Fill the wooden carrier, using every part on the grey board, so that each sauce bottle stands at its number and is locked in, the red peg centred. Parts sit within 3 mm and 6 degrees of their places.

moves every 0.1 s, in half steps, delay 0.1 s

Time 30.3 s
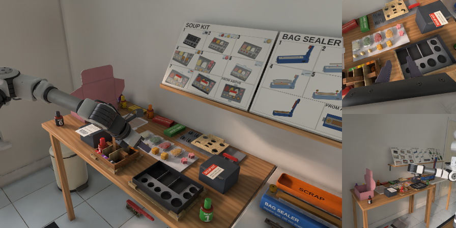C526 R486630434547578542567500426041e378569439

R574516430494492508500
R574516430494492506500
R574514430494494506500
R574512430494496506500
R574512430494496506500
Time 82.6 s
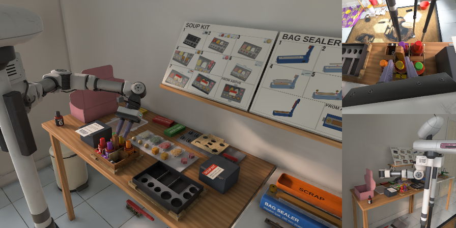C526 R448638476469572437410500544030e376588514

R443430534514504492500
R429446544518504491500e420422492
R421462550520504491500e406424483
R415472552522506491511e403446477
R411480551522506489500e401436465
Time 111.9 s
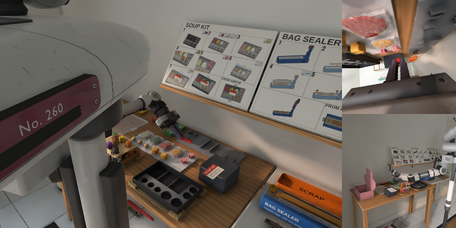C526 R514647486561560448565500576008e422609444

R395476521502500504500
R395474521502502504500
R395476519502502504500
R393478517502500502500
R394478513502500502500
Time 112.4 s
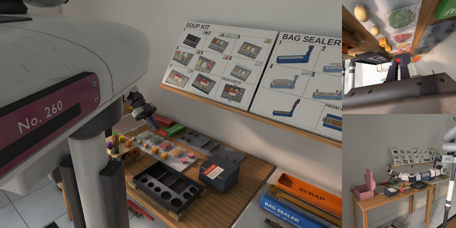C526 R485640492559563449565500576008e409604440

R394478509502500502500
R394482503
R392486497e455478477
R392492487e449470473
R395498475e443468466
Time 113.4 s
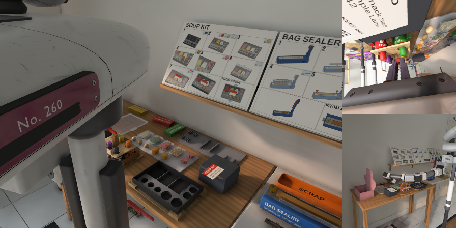C526 R432642484560561449565500576008e385596425

hold
hold
R500500500
hold
hold
R504508494
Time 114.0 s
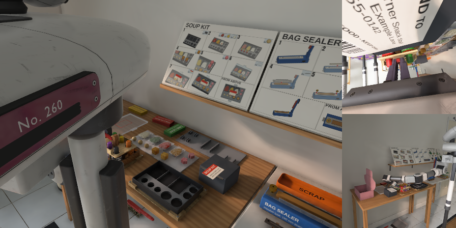C526 R431645483560562448565500576008e385597425

R508514488
R512510486
R516502484500502500500
R525500479
R531500473
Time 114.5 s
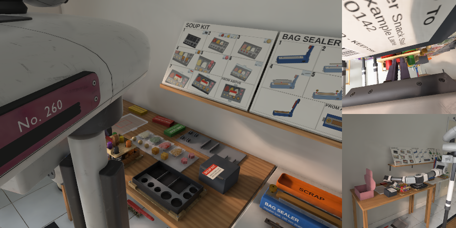C526 R434647480559562448566500575008e383598422

R531500471
R529500475
R521500483
R512500490
R504500496
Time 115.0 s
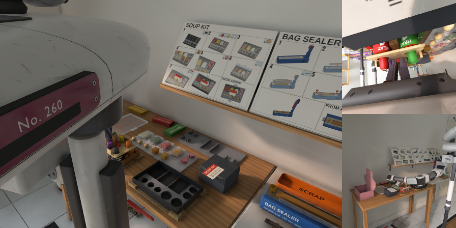C526 R441647474559562448566500575008e380600418

hold
hold
R500500500500500500510
R500500500500500500505
hold
hold
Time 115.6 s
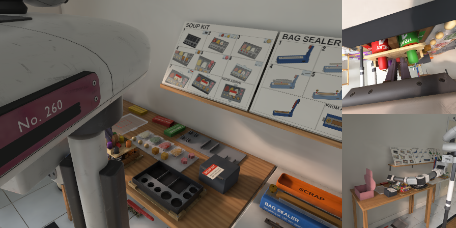C526 R442647473559562448566500575018e380600418

R498486500
R498464500
R496440504
R492424508e494454502
R490416510500500500540
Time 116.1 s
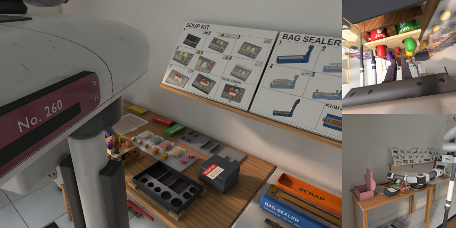C526 R440636474559562448566500575013e379594418

R488412510500500500540
R488420510500500498540
R490432510500500498540
R492454508498500500540
R496478502
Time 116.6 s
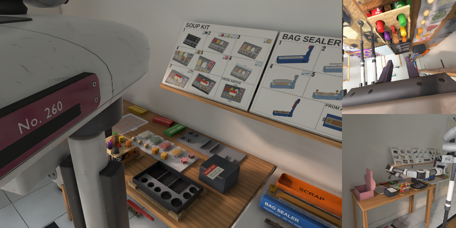C526 R437617477560562448565500576048e379584420

R500496500
hold
hold
hold
hold
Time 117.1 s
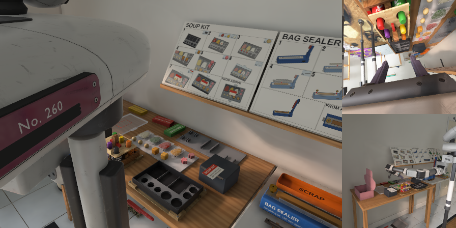C526 R437616477559561448566500576059e380584420

hold
hold
hold
hold
hold
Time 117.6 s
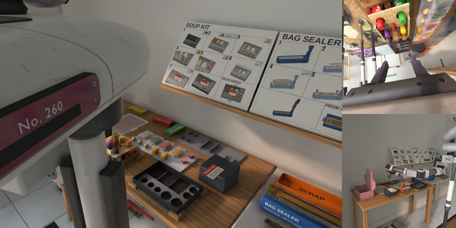C526 R437616477560561448566500576059e380584420

done
